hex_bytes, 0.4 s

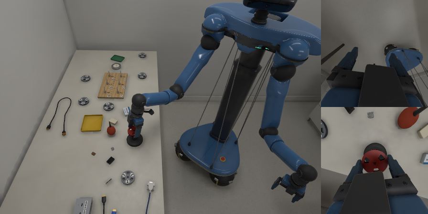R -118 956 743, -16 98 -10, -53 0 85, 74. L 689 1056 431, 0 100 0, -78 0 63, 94. Base. Camera 1056, 3 71 70, 100 -4 0

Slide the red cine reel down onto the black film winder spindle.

7F4804847800800800523800800800800800800000800800800
